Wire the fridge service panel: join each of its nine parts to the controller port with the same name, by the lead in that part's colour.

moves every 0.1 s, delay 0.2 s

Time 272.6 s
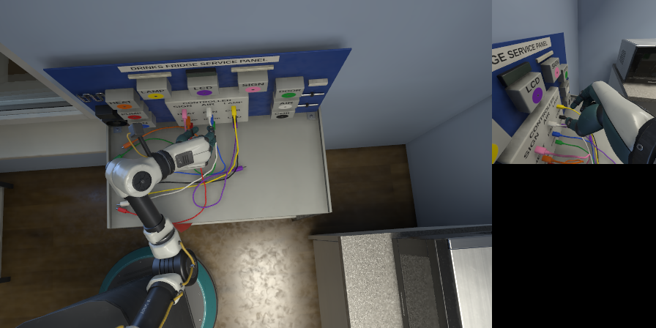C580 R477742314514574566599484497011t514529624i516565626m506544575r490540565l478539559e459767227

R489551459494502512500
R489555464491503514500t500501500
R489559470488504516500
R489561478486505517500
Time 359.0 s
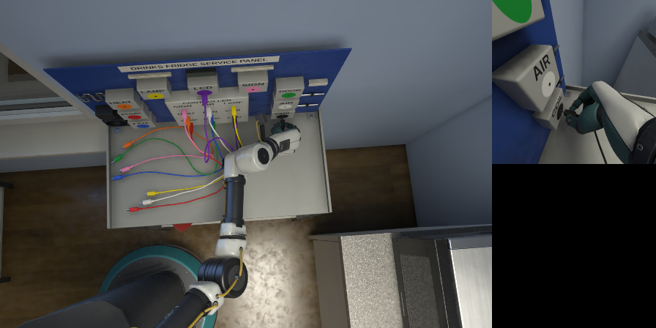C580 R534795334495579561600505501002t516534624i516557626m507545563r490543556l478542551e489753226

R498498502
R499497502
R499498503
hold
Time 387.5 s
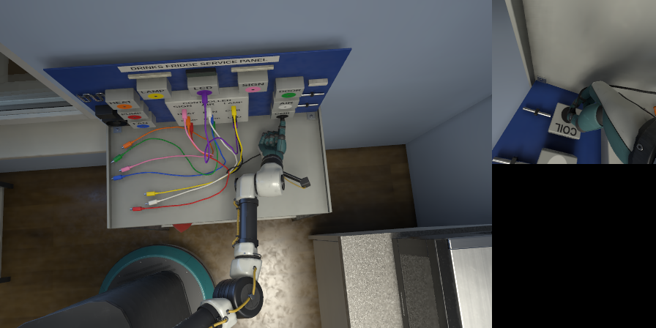C580 R533796335523495597485599508000t514539624i516559626m507545563r490542556l478542551e499752214

R498495500496499499500
R498494500491498499500
R499494500489498499500
R499495501490498499500
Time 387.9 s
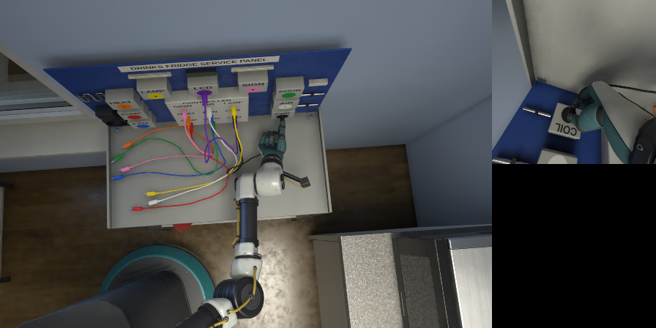C580 R533796335524498597486599506000t514539624i516560626m507545563r490542556l478542551e499751214

R498496502492499499500
R498496503495499500500
R498497505497499500500
R498497506
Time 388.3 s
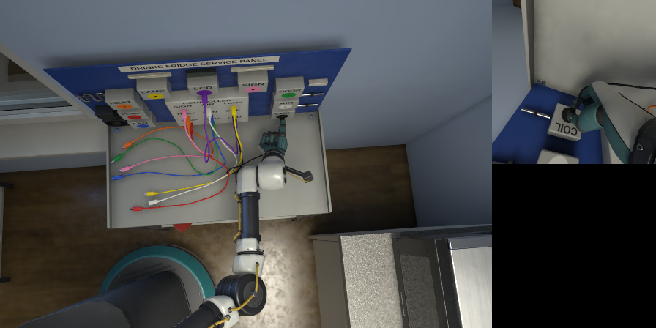C580 R533795335521511597487599492000t514539623i516560626m507545563r490542556l478542551e500748216

R497497506499500500500
hold
hold
R498498505
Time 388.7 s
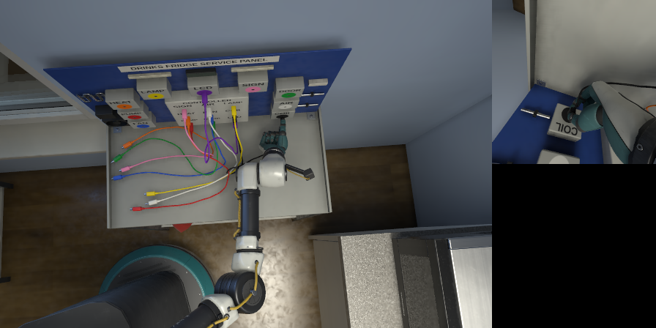C580 R533795335521514597487599489000t514539623i516560626m507545563r490542556l478542551e500748218

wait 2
R497498507
R496498508
R496498509
hold
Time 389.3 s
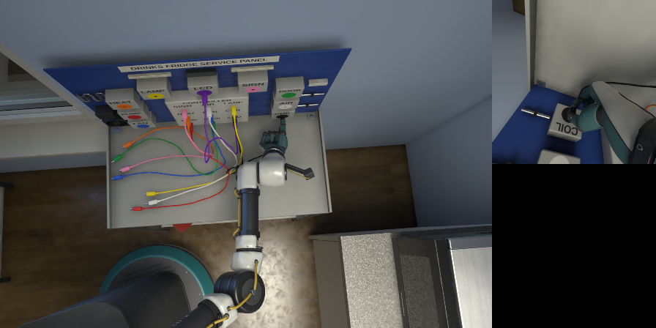C580 R533795335521515597487598488000t514540623i516560626m507545563r490542556l478542551e499748219

R497499510
R497499510502500500500
hold
R497498507503500500500
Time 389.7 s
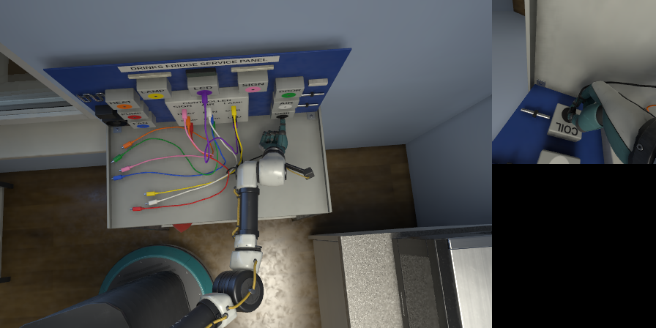C580 R533795336521515597487598488000t513540623i516560626m507545563r490542556l478542551e499748219

R496498506
R496499506
R496499506502500500500
hold
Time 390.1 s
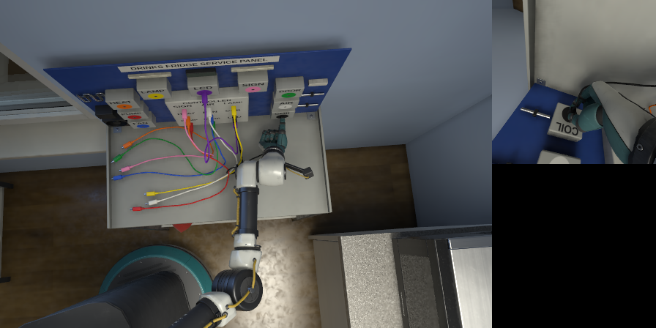C580 R533795337521513597487599490000t513540623i516560626m507545563r490542556l478542551e498749220

hold
R497499503502500500500
R497499500503500500500
R497499499504500500500
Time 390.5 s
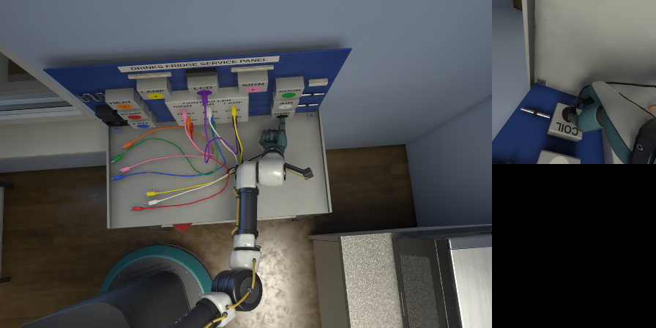C580 R533795337522512597487599491000t513540623i516560626m507545563r490542556l478542551e498749219

R497499497
R497499497502500501500
R497498497
R497498497501500500500
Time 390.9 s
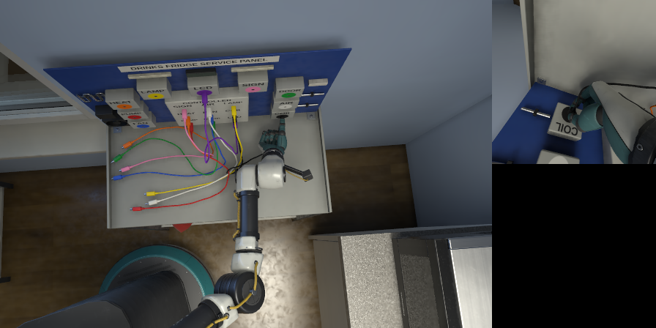C580 R533796336522508597487599495000t513540623i516560626m507545563r490542556l478542551e499749217

hold
hold
R497498498t508538478i509456474r499501500
R497498500t506528486i506466483m500500502r500500502l500499501
Rt504507497i502486495m500499507r500498506l500499503
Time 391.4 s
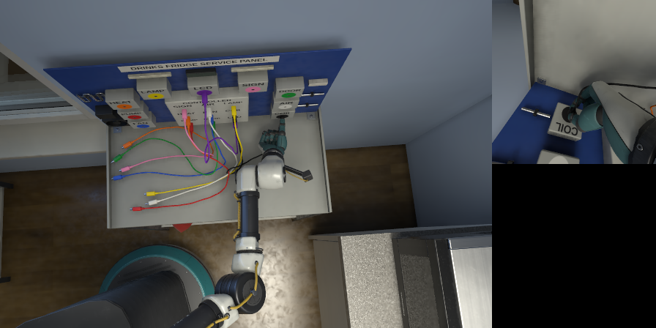C580 R533796336522508597487599495000t513540623i516560626m507545563r490542556l478542551e500749216

R496498499t502491501i499502499r500498508l501497506
R492497499t503490501i499505499m499499509r500498507l501498507
R487496498t502490501i498506499
R484494495t501494501r500500502
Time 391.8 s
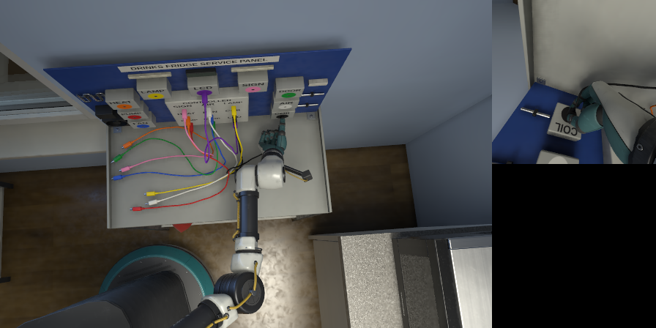C580 R533796336522508597487599495000t514537624i516560626m507543568r490541561l478540554e499749217

R483493492t500498500i500502500r500500501l500500501
R486490489t500501500i500500501r500500501
R489487489500500501500
R495487491496503503500i500499500
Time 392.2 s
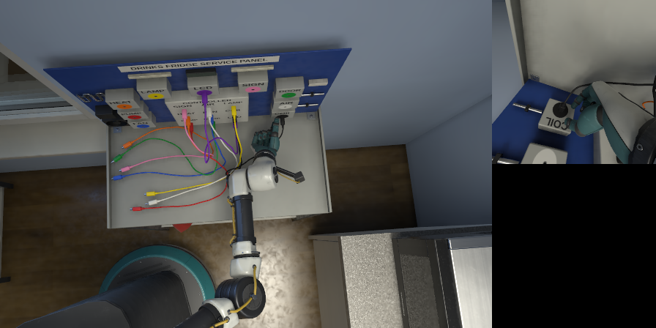C580 R527794335522507597487599495012t515528625i515565625m506543574r490540565l479539559e500750214

R500487494491506506500
R503485494486510509500
R503481493482512512500
R502477488478516514500
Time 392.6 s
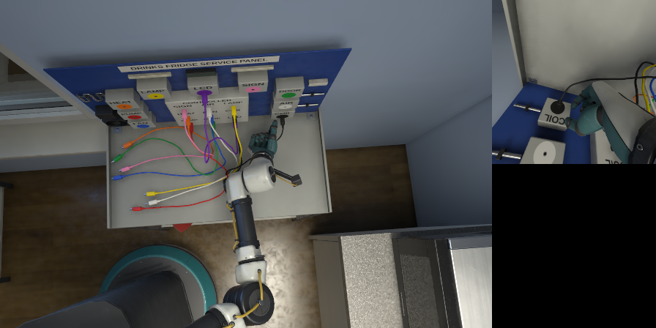C580 R526790331526516595481597489010t516529624i515565625m506543574r490540566l478539559e505746211

R501473484476518516500
R496472479475519518500
R491473476476519520500
R484474472477520521500
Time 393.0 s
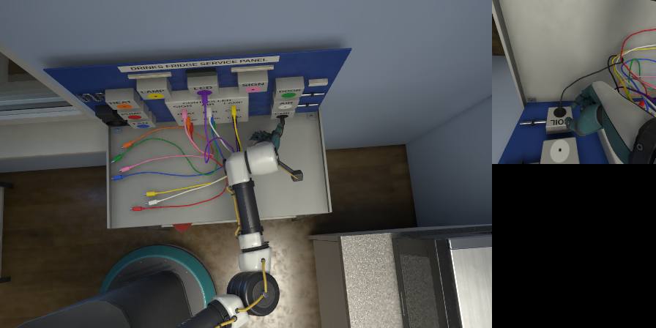C580 R527782326539549578458585468010t516529624i515565625m506543574r490540566l478539559e507738218

R478475469477520522500
R472476464477519521500
R467478460476519520500
R461482458475520518500
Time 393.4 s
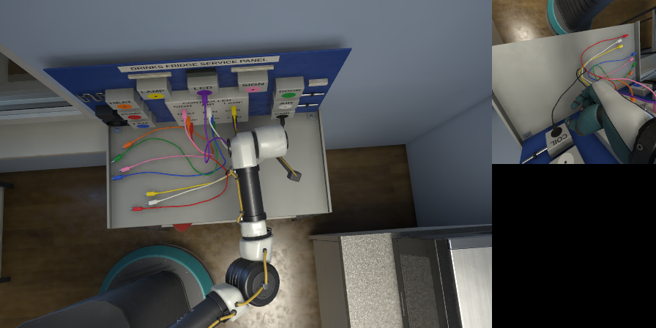C580 R521774314537580547427556461010t516529624i515565625m506543574r490540566l478539559e507731226

R455485458475521517500
R450491460476521515500
R446496464477522513500
R441503470478523512500
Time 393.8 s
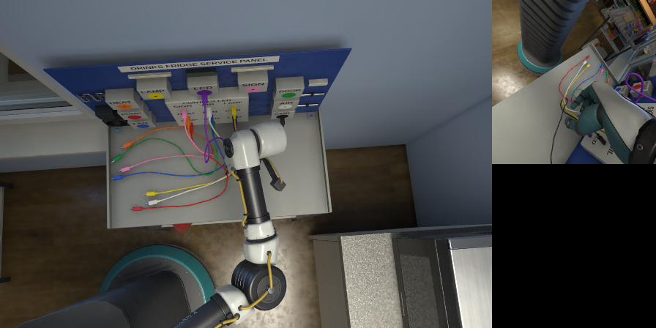C580 R505768296523597509408525470010t516529624i515565625m506543574r490540566l478539559e510725225

R438509477480525511500
R436516483483526510500
R436520487485528509500
R437525490487530509500
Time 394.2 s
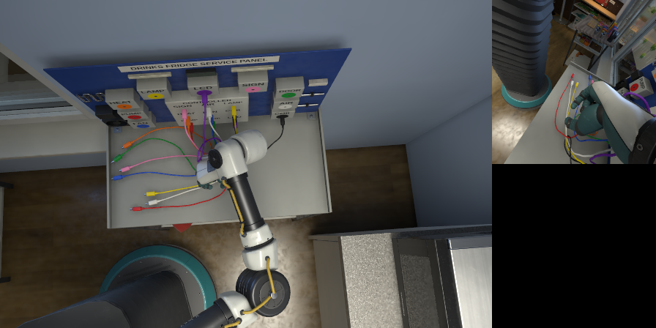C580 R481770284506597476400505496010t516529624i515565625m506543574r490540566l478539559e512725222

R440529493488532509500
R444533493489533509500
R449536493491534508500
R456538493492535508500
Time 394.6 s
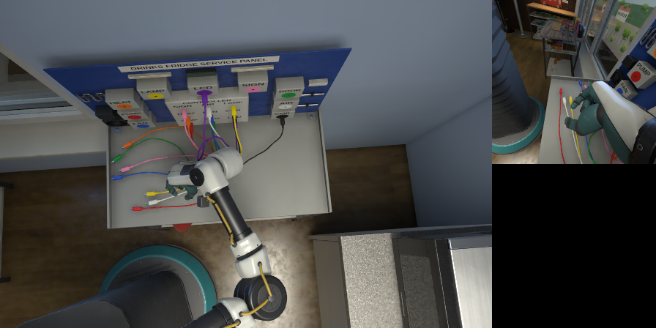C580 R457780280482590461407497536010t516529624i515565625m506543574r490540566l478539559e511732217

R464538493494536509500
R473536493495535509500
R479534492496534509500
R487527493497530509500
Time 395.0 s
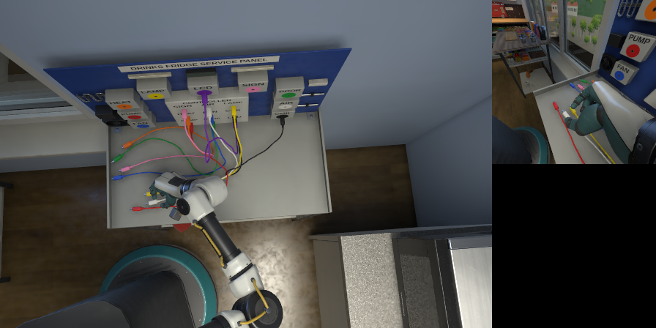C580 R440795277455582466433495574010t516529624i515565625m506543574r490540566l478539559e510742206

R492521494498525508500
R496515496499518505500
R497511497499512503500
R499506499500507502500
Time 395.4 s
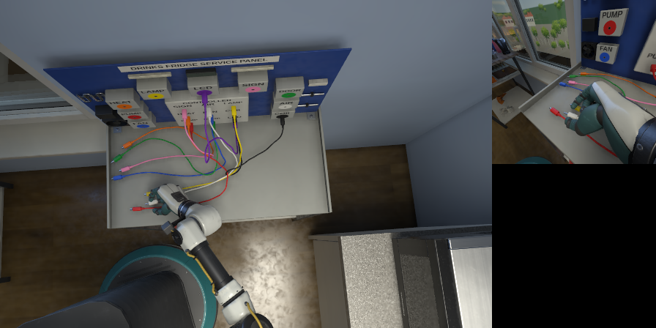C580 R434805275436575483467493594010t516529624i515565625m506543574r490540566l478539559e506751191

hold
R499500501500501500500
hold
R498499500
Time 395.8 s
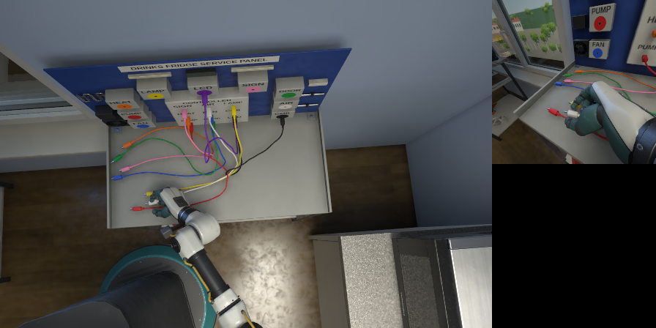C580 R434808275432573489476492597010t516529624i515565625m506543574r490540566l478539559e503754185

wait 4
R499500501
hold
hold
hold
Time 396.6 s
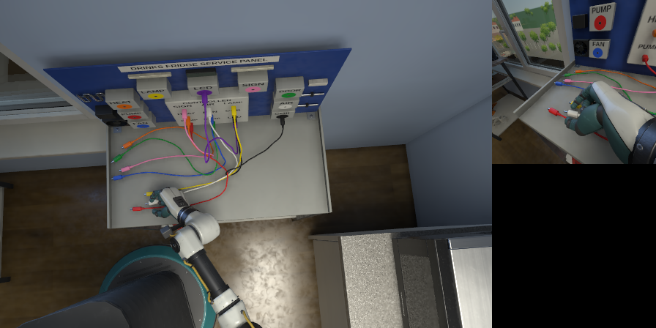C580 R434808275433573488476493597010t516529624i515565625m506543574r490540566l478539559e503754185

R498501505500501500500i500499500
R497503509t500511497i501491497m500500499r500500499
R497505510500501500500t500502500i500498500m500501500r500500501
R498508507t501515496i502487496m500500499r500500499l501501499
R498511504t503525489i504476489m500500497r500500497l501501498
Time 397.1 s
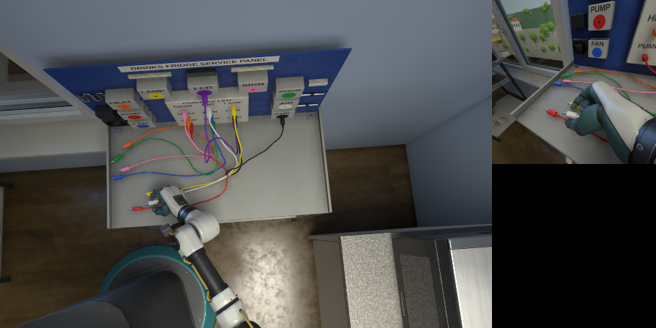C580 R434809276432573489476493597007t516531624i516563625m506543574r490540566l478539559e501756185

R498513502t500503499i500497499m500500501r500501500l501500500
R498510501t499490503i498510504r500500501l500500501
R500509499t498489503i497512504
R500510498t499493502i497514505
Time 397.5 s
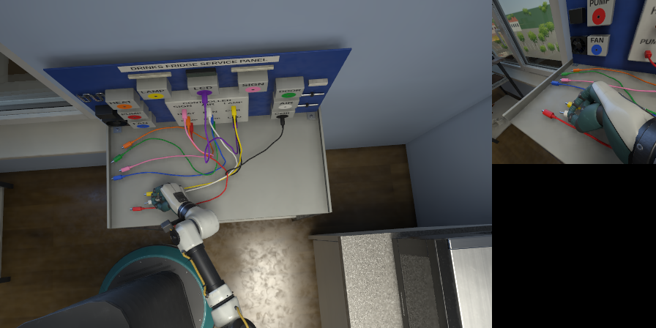C580 R433812279432573490477492597000t517542621i518552621m506543572r490540564l479539558e497760186

Ri496516505
Ri497511503
Ri499501500
Rt496498501i500499500
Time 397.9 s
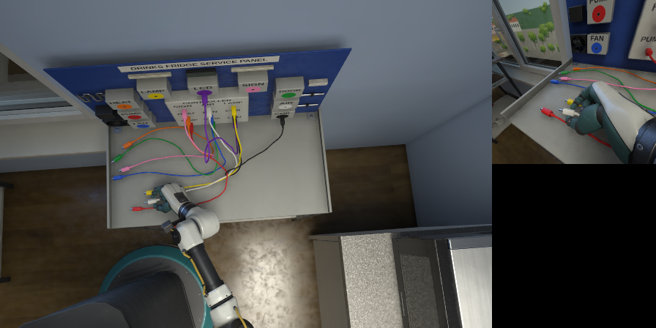C580 R434814279432573490477492597006t517533624i515564626m506544575r490540566l479539559e496761186

hold
Rt495498501i500498500
Rt494497500i500498499
Ri500498499
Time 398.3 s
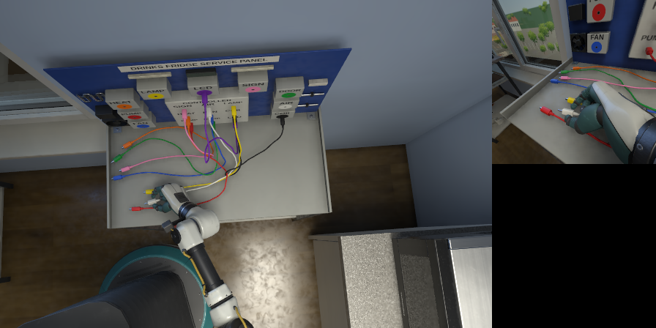C580 R434814279432573489477492597006t518533624i515565626m506544575r490540566l479539559e496761186

Rt493496500
R499502500
Rt492496501
R499502500t496502500i501496500
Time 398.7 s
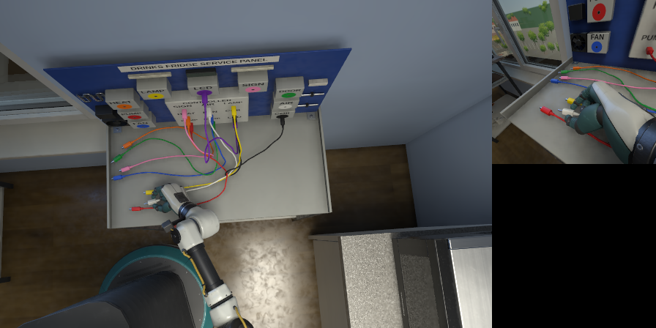C580 R433814279432573489477493597005t518533624i515562625m506544574r490540566l479539559e495761186

Rt497503500
R498503500t497504500i500495500
Rt498502499i500497499
Rt498508497i501491497m500500498r500500498l500500499
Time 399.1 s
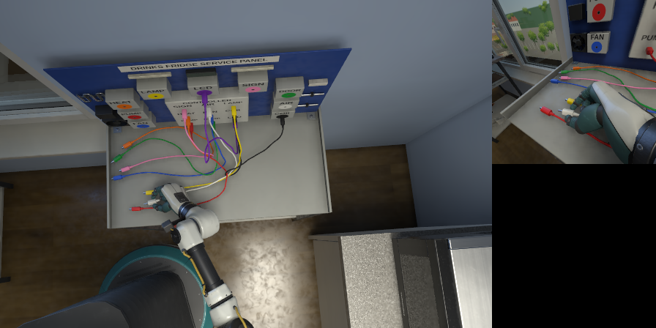C580 R434814279432573489477493597004t518533624i516561626m506544574r490540566l479539559e496761186

Rt498514496i502485495m500500497r500500497l500500497
Rt498516495i502484494l501500497
Rm500500497r500500497
Rm500500497r500500497l501501498
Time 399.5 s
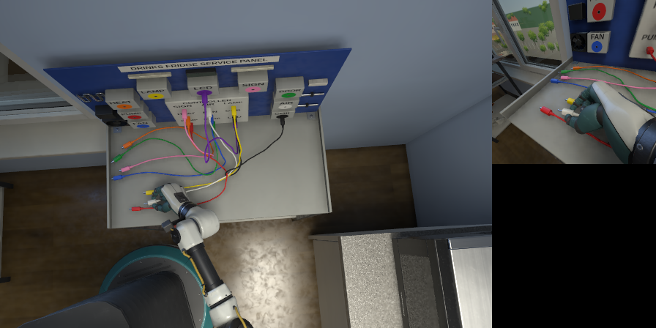C580 R433815279432573489477493597002t519534624i516558625m506544573r490540564l479539558e495761186

Rm500500497l500500498
Ri502486495m500500497r500500497l500500498
R498501499m500500497l500500498
R498499499m500500497r500501497l500501498
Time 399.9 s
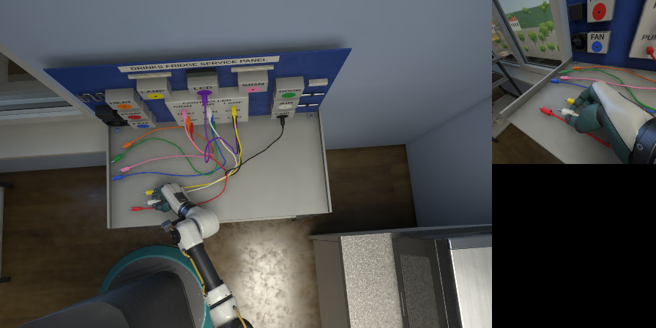C580 R433814279432573489477493597001t519535624i516558625m506544569r490540561l479540555e495761186

R498496500
R499491500m500500497l500501498
R499487500t499511497i502489497r500501498
R499488500t500506498i501494498m500500497l500501499
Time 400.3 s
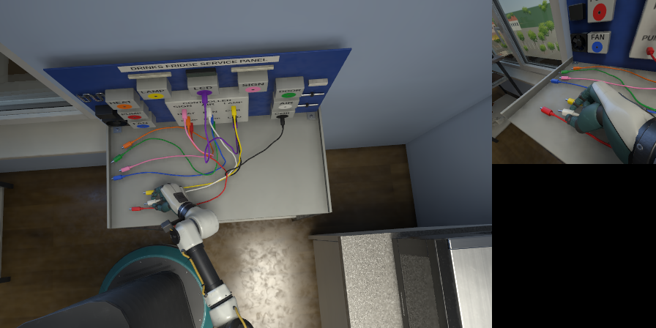C580 R433814278432573489477493597001t516535624i516558625m506544566r490541558l479541553e495761186

R499493500m500501499r499502500
Rl500500501
R498498500m500500501
hold
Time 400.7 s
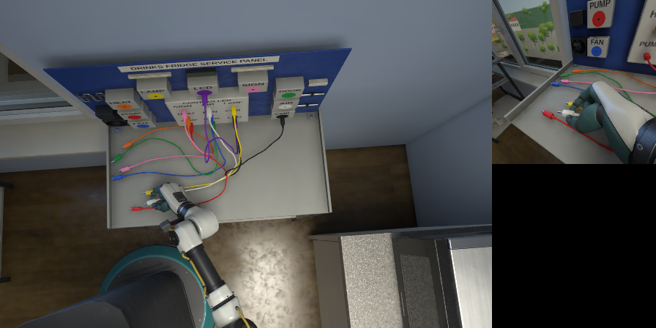C580 R433810279432573489477493597002t515534624i516558625m506544563r490542556l478541551e498759186

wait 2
R498497500501502499500
R498494501502505498500
R498489502503509496500
R499483503503512495500
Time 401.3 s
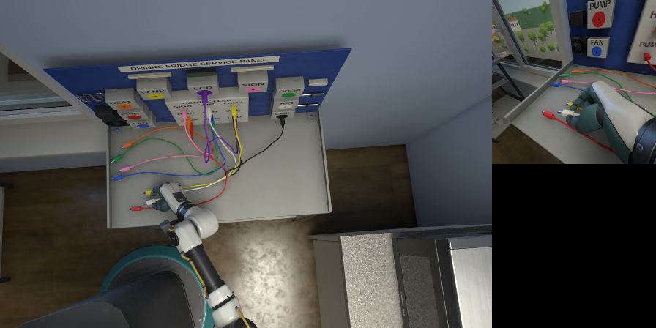C580 R433810279432573490478492597002t515534624i516558625m506544564r490543557l478541552e498759186

R502477503505516494500t500508498i501493498
R505473503506519494500t501510497i502491497
R509470503507521494500t501512497i502489497m500500499r500500499l501500499
R513468502507523493500t501513496i502487496
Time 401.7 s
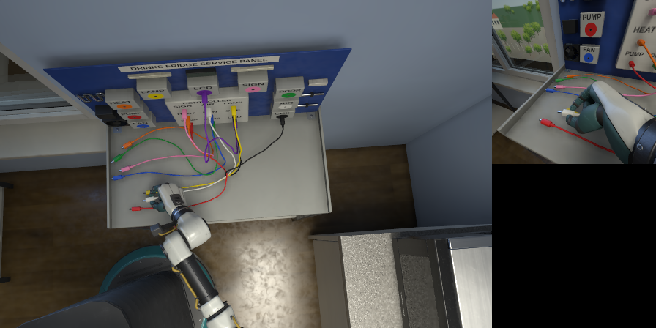C580 R434804280437577504492489599002t515534624i516558625m506544564r490543557l478541552e495761179

R518468502508524492500t502515495i502485494
R522469501508525492500l500501499
R526468501508525493500i502486495m500501499r500501499
R529468501508525493500
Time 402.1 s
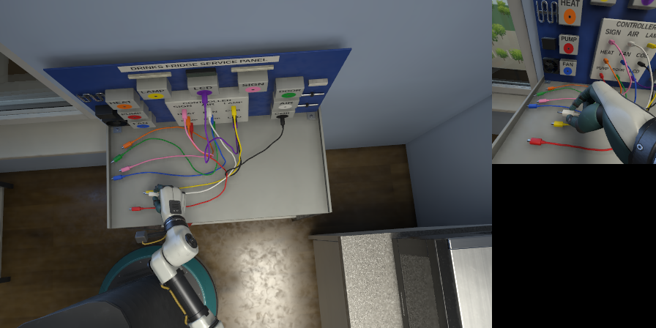C580 R440793282449581529521479596001t515535624i516558625m506544563r490542557l479541551e490763170

R532467501508525493500
R534467502508526493500
R536468502508526493500
R538468503508526494500
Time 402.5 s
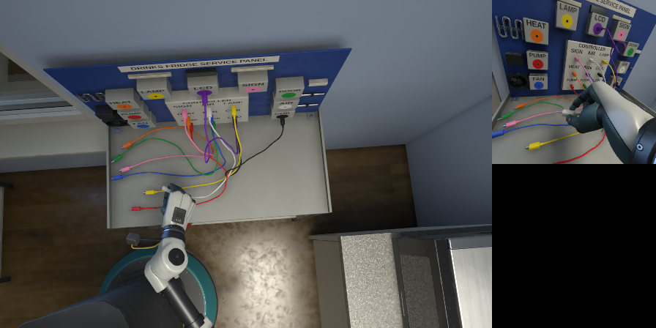C580 R452780283470580551548466581001t515535624i516558625m506545563r490543556l478542551e489763166

R541471504508526495500
R544475507507526497500
R548483514507527498500
R553489522506526500500
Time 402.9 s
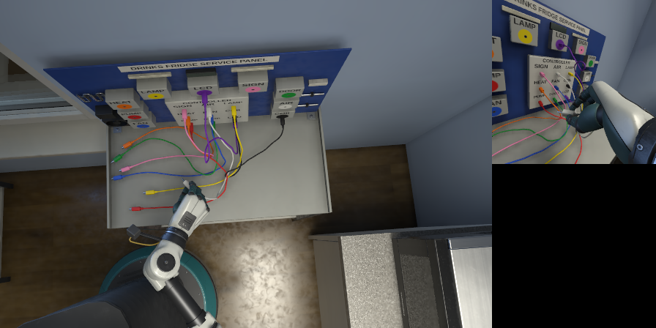C580 R469767284496575566570454555001t515535624i516558625m506545563r490543556l478542551e492761171

R556496529505524501500
R558501535504522502500
R558505539504519504500
R557507541503516505500
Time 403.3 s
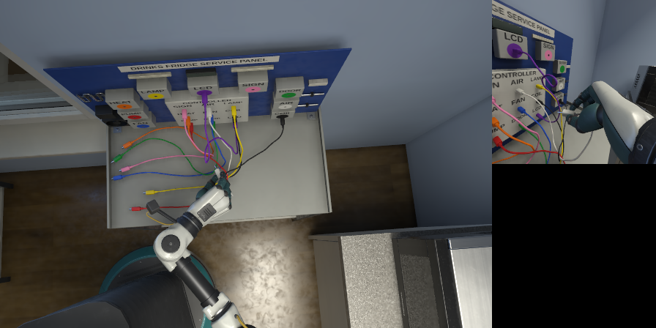C580 R490762291519569570584451525001t515535624i516558625m506545563r490543556l478542551e502755185

R556509542502513507500
R555511543502511509500
R550511541502509510500
R543510539503508510500
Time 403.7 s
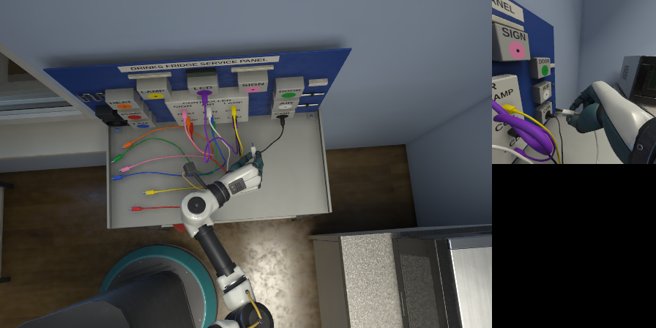C580 R513766307530567568590457503001t515535624i516558625m506545563r490543556l478542551e504751199

R532508534502506510500
R523506529502505509500
R513503521501503506500
R504500514
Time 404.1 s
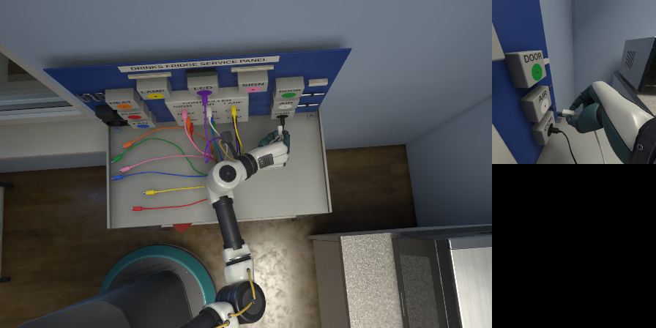C580 R530770322527569567595470492001t515535624i516558625m506545563r490543556l478542551e499752212

R500499507t502513496i501488496
R499498503t502508497i501492497
R500498501t502506498i501494498m500499501l500499501
Rr500499501
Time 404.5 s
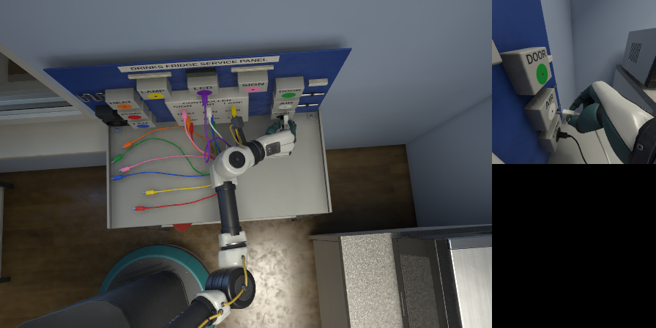C580 R533771329525570567596475489001t515535624i516558625m506545562r490543556l478542551e494753219

Rt500507498m500499502
Rl501500501
hold
hold
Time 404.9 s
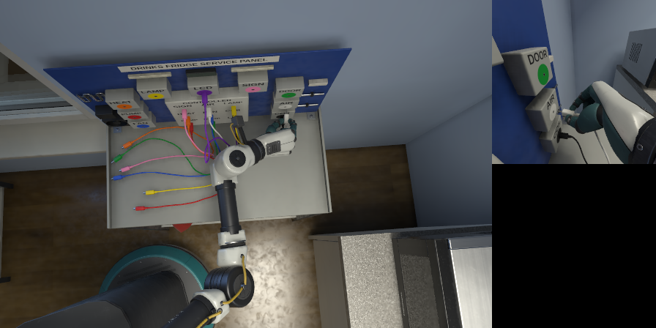C580 R534771330525570567596475489002t517534624i516558625m506545563r490543556l478541551e493753220

hold
hold
hold
R499497498
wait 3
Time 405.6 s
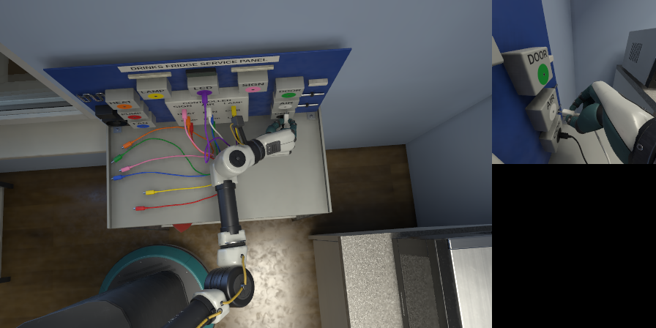C580 R534771330525570567596475489002t516534624i516558625m506544564r490542557l478541552e493753220

R499498504498498500500
R499498507495497499500
R499498508
R499498506498499500500
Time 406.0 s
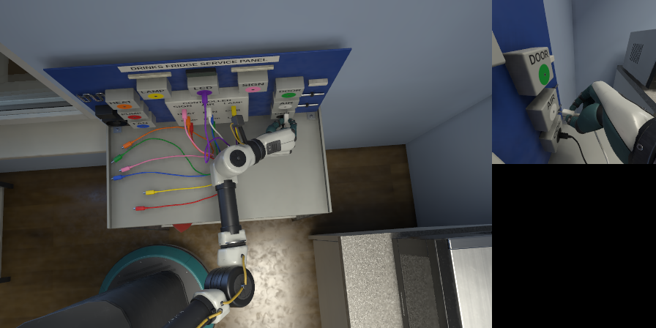C580 R534771330525571566596475491002t516534624i516558625m506544564r490542557l478541552e493753220

R499498504
R499497503
R499498502t501508498i501493498r500500501
R499498502t501509497i501492497r500501500
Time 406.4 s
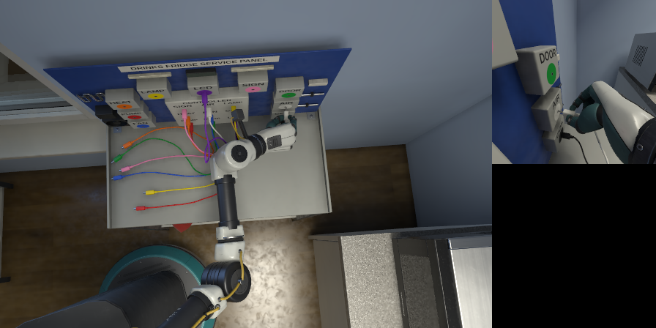C580 R534771332524573564596474493002t515535624i516558625m506544564r490542557l478541552e491753223

Rt502511497i502490497m500501499l500500499
Rt502512497i502489496r500501499
Rt503513496i502487495r500500499
Rt503514496i502485495m500500499
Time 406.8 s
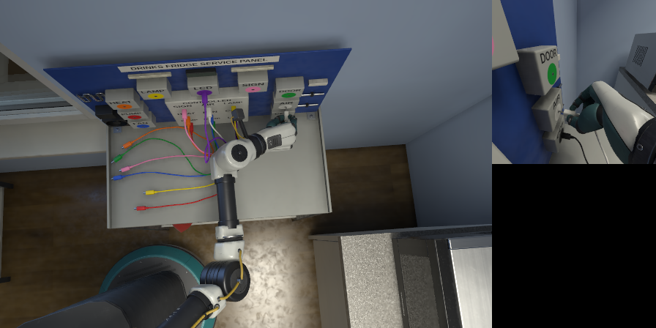C580 R534771333524573564596474493001t514535624i516558625m507545564r490543557l478541552e491753224

Rt503514495i502486495
hold
R498498500
R498498497
